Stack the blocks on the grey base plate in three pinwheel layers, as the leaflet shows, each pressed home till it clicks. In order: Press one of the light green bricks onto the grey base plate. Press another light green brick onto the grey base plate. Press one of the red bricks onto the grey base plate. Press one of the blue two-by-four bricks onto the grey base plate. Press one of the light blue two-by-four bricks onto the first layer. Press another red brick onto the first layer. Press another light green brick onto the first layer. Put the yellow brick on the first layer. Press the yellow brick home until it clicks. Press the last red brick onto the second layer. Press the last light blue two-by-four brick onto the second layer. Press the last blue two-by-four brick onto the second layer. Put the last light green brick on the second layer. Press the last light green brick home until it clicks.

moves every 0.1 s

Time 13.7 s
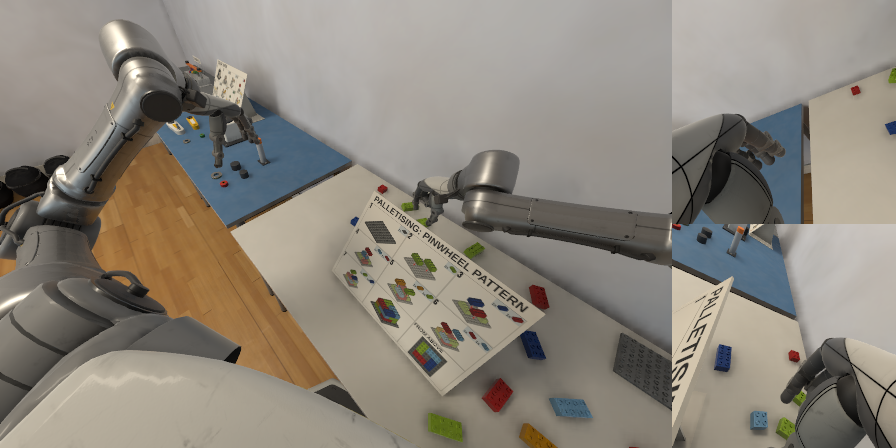C548 R563617367500600500473500596031t513519634i517583636m507547580r489543571e633554280 L442575381500600500460500408104t509510633i525388635m507387635r489387631e375580317

R520534531500501500500
R521538534
R521538535501501500500
R521538534e480520516
R521537534e477519518
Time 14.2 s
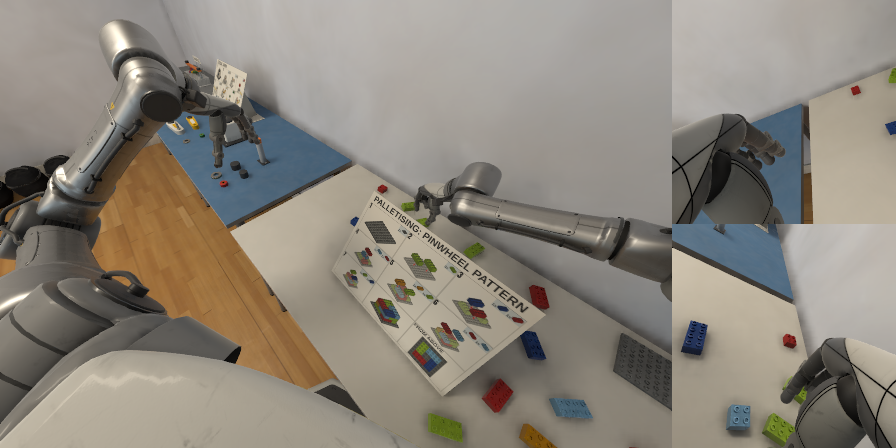C548 R573636384500600499474501597031t513519634i517583636m507547580r489543571e626564287 L442575381500600500460500408104t509510633i525388635m507387635r489387631e375580317

R521537534e473520519
R520537533502501500500e469521521
R516529525e473518516
R510520515501501499500
R505509506501501499500
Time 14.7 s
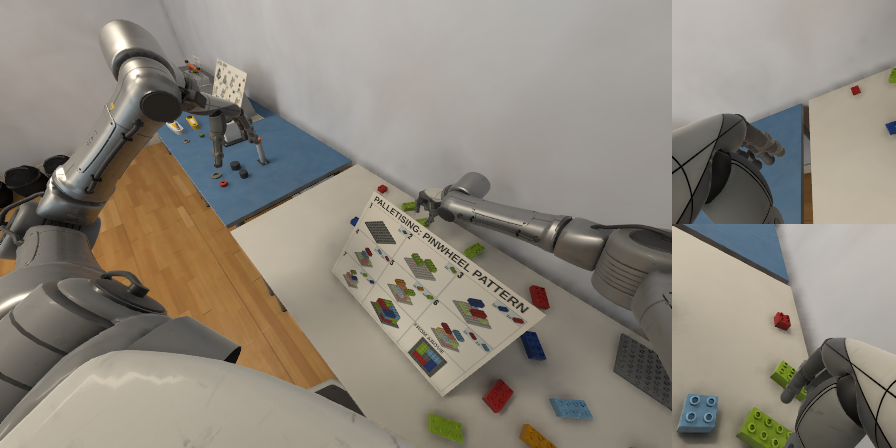C548 R581653399500600499475501597031t513519634i517583636m507547580r489543571e613572294 L442575380500600500460500408104t509510633i525388635m507387635r489387631e375580316

hold
hold
hold
R502504499t500501500i499498500
R504509500i500499500
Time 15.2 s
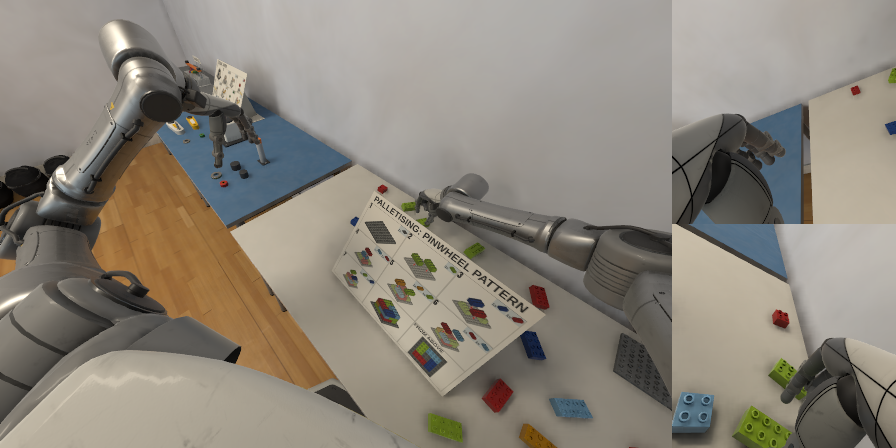C548 R582654400500600500475500597030t513519634i516583636m507547580r489543571e612574295 L442575380500600500460500408104t509510633i525388635m507387635r489387631e375580317

R504513500501499500500t501510499i501489498m500500499r500500499
R503515499t500501500i500498500m500499500r501500500
R501513498t500501500i500498500m500499500r500500501
R501508498i499503501m500500501r500500501
R500504498
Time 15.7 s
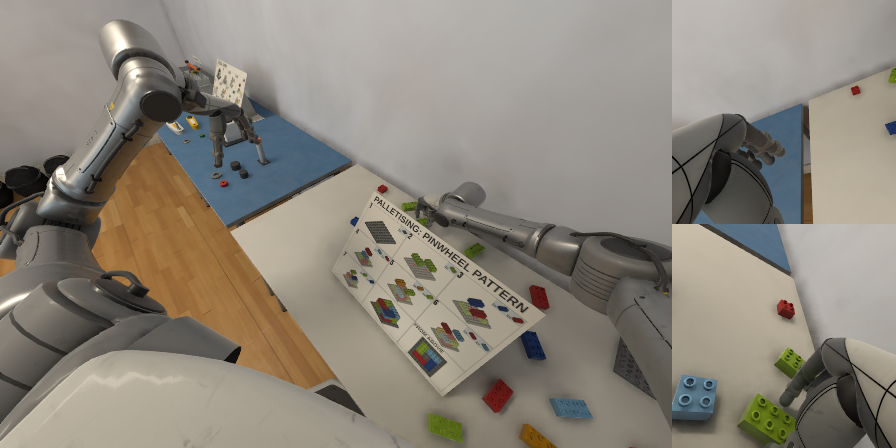C548 R583661400500600501474500597025t514522634i517579635m507546580r489543572e610578295 L442575380500600500460500408104t509510633i525388635m507387635r489387631e375580316

R500501498m500501500
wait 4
R500498498
hold
hold
hold
Rt500503501i500495500
Rt501506501i500492500
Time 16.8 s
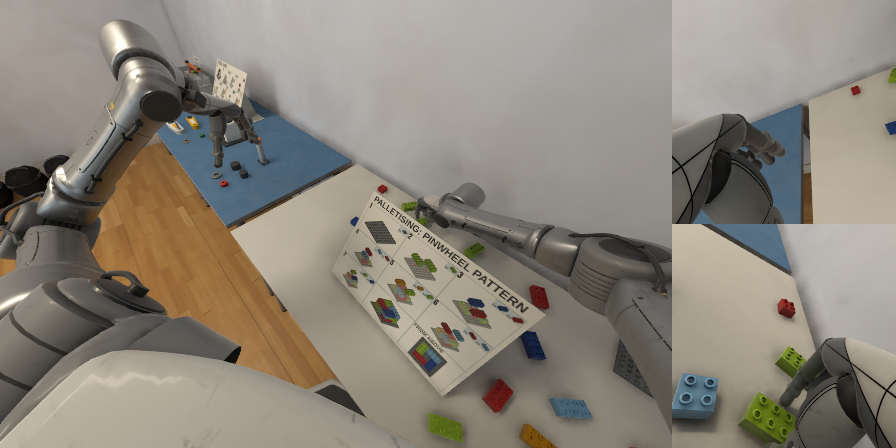C548 R583661400500600501474499597023t514523634i516577636m507547580r489543572e610578295 L442575380500600500460500408104t509510633i525388635m507387635r489387631e375580316

Rt501509501i500489500
Rt502510500i501489500
Rt501505499i500497499
Rt501515495i502484495m500500499r500500498
Rt503529489i505471488m500500496r500500497
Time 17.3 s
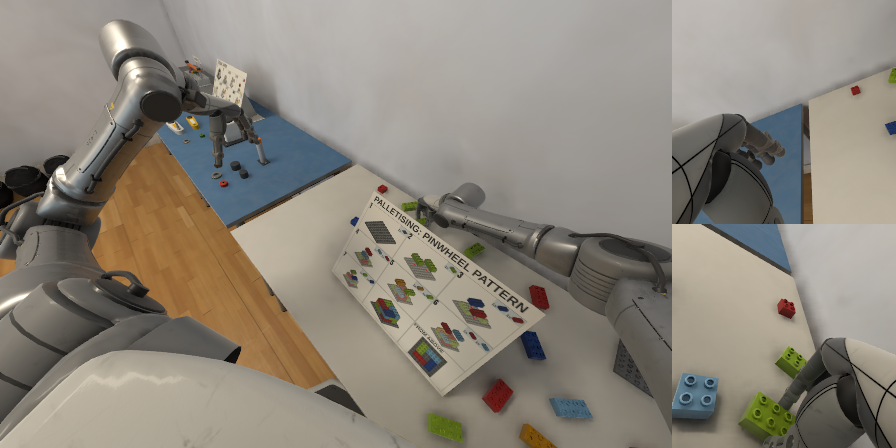C548 R583661400500600501474499597015t515529634i516571636m507547580r489544571e610578295 L442575380500600500460500408104t509510633i525388635m507387635r489387631e375580317

Rt504539483i507461481r500500497
R501494497t504538484m500500497r500500497
R503485495500501500500t504538484m500500497r500500497
R509475489500504500500t505538484m500500497r500500497
R517468479500507500500t504538484m500500497r500500497
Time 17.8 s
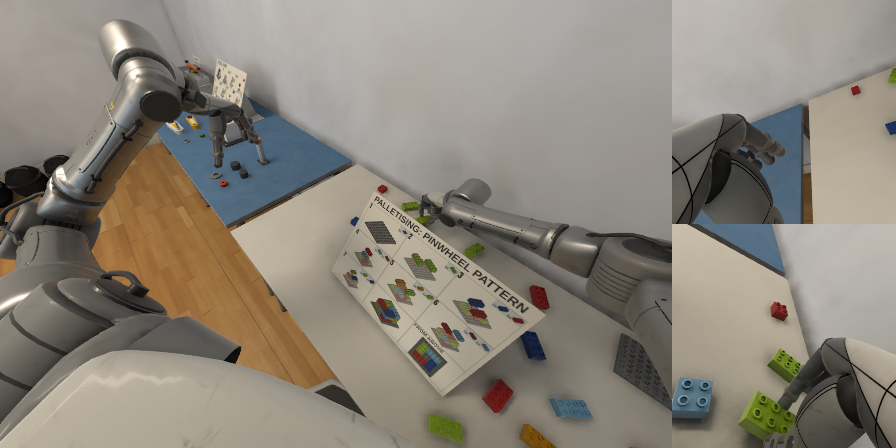C548 R585654397501600501478499598013t515530634i517571636m507547574r489544566e614576293 L442575380500600500460500408104t509510633i525388635m507387635r489387631e375580316

R525471469500509500500t504538484m500500497r500501497e538483475
R531482461499510501500t504538484m500500497r500501497
R535493457499510501500t504538484m500500497r500501497
R537498455499510501500t504538484m500500497
R537500454499510500500t505538484m500501497r500501498
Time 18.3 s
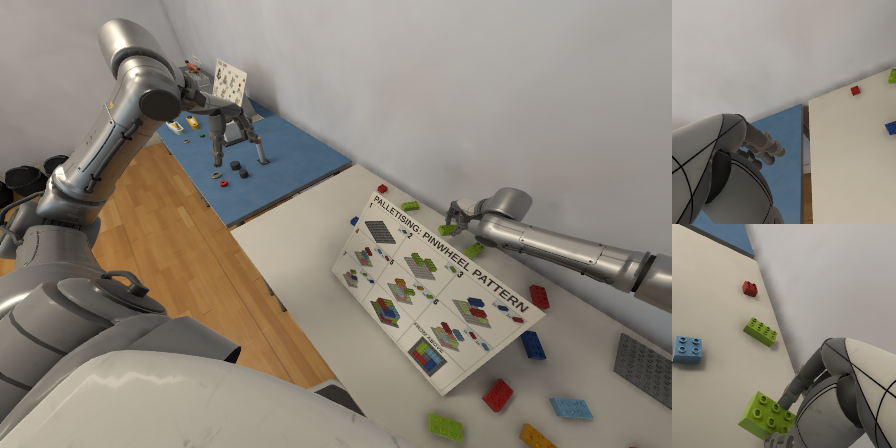C548 R602647378500600501495499600013t515530634i517571636m507548569r489545562e634571275 L441575381500600500460500408104t509510633i525388635m507387635r489387631e375580317

R537500453499511500500t505538484
R537500454499511500500t505538484r500502499e525498457
R537500454500510501500t505538484e523495457
R538501454500510501500t505538484
R537501454499510500500t505538484
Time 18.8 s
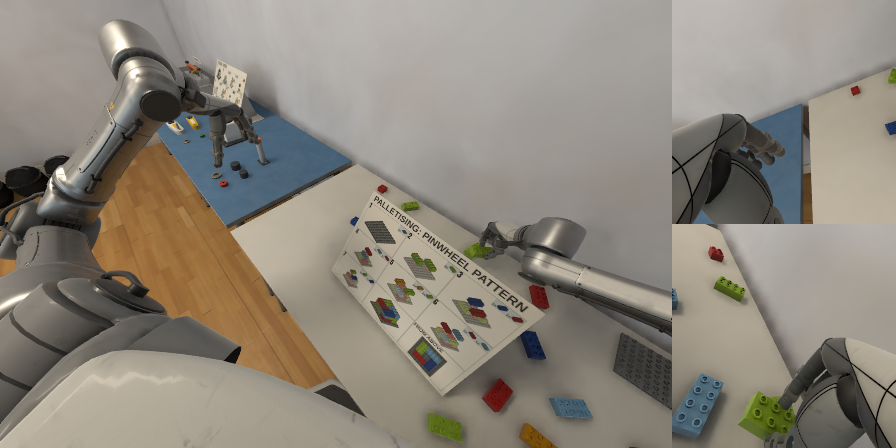C548 R620648355500600501514499599014t515530634i517571636m507548568r489547560e647571252 L441575381500600500460500408104t509510633i525388635m507387635r489387631e375580317

R537500455499510500500t505538484
R536500455499510500500t505538484
R537501455499511500500t505538484e511488460
R538500456500511500500t505538484
R538500456500510500500t505538484
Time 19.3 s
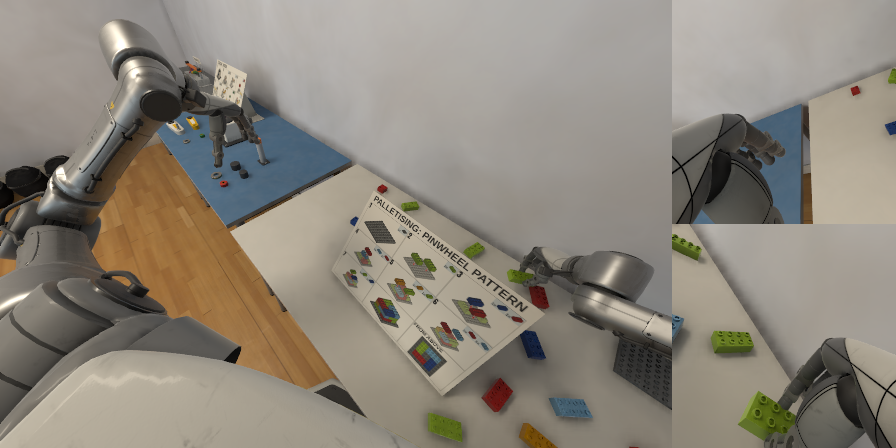C548 R640648333500600501533499595014t515530634i517571636m507548568r489547560e654566230 L441575381500600500460500408104t509510633i525388635m507387635r489387631e375580317

R538500456500510500500t505538484
R538500456499510500500t505538484
R538499457499510500500t505538484
R537499457500510500500t505538484
R538499457500510500500t505538484e499483470
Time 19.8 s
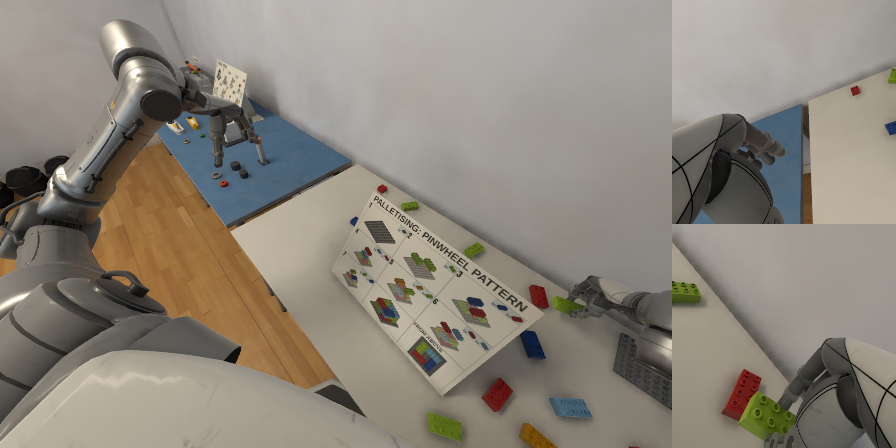C548 R659648311500600501549499587014t515530634i517571636m507548568r489547560e655559210 L441575381500600500460500408104t509510633i525388635m507387635r489387631e375580317

R538500456500510500500t505538484e498481472
R538500456500510500500t505538484
R538500456500511500500t505538484
R538499458500511500500t505538484
R536502459500510500500t505538484
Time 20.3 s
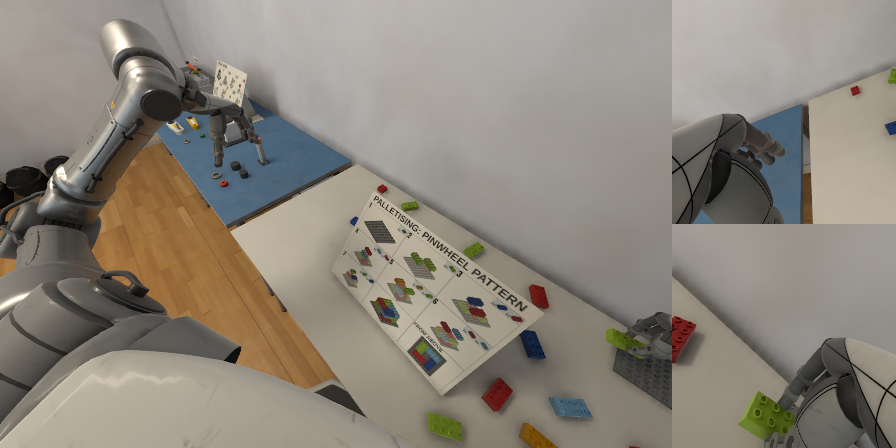C548 R679648290500600501564499577014t515530634i517571636m507548568r489547560e653550196 L441575381500600500460500408104t509510633i525388635m507387635r489387631e375580317

R534509460499510500500t505538484
R526516468500508499500t505538484
R516521481500505499500t505538484
R507519491500503499500t505538484
R502512497t505538484
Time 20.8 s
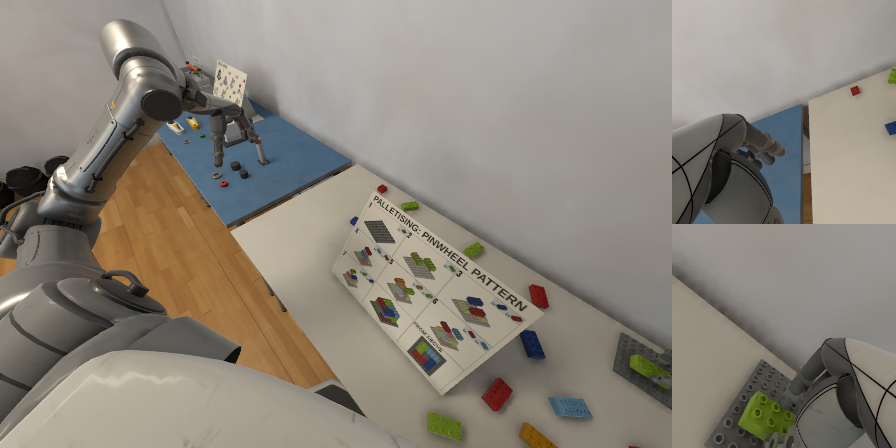C548 R689656278501600500572499570014t515530634i517571636m507548568r489547560e652552192 L441575381500600500460500408104t509510633i525388635m507387635r489387631e375580318

Rt505538484
Rt505538484
Rt505538484
Rt505538484
Rt505538484
Rt505538484
Rt505538484
R498500500t505538484
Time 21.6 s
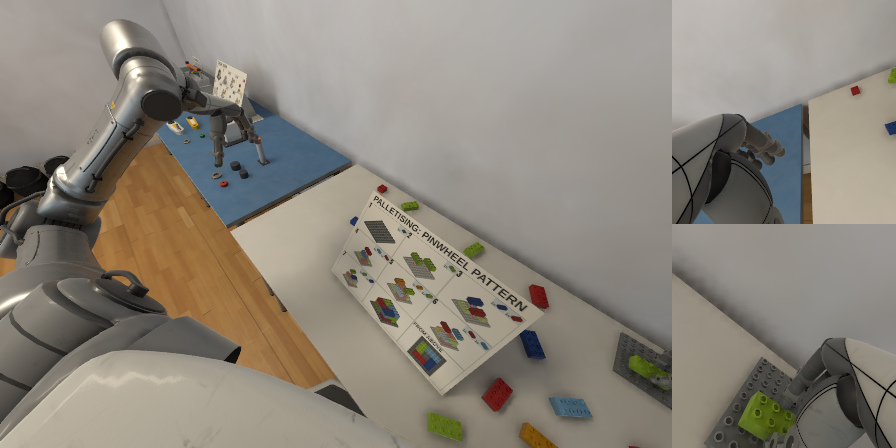C548 R689657278501600500572499570014t515530634i517571636m507548568r489547560e652553192 L441575381500600500460500408104t509510633i525388635m507387635r489387631e375580318

R498500501t506538484
Rt506538484
Rt506538484
Rt506538484
R499499498t506538484
R497498495500502500500t506538484
R496498493501503500500t506538484
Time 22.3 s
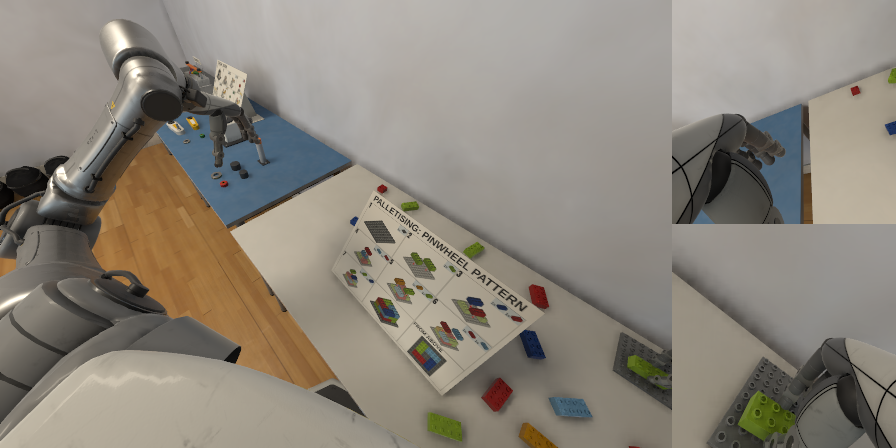C548 R688657278501600500572499569014t515530634i517571636m507548568r489547560e652553192 L441575381500600500460500408104t509510633i525388635m507387635r489387631e375580317

R497500494501503500500t506538484
R498503497t506538484
R500503500t506538484
R501503501t506538484
R500501501t506538484
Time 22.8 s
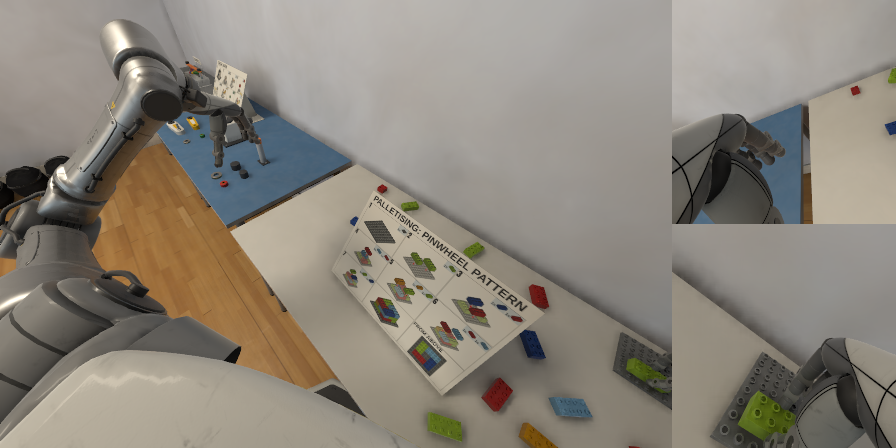C548 R688658277501600501574499567014t515530634i517571636m507548568r489547560e652554191 L441575381500600500460500408104t509510633i525388635m507387635r489387631e375580318

R497500500t506538484
R497500498t506538484
R497500497t506538484
R500500496t506538484
R502500497t506538484
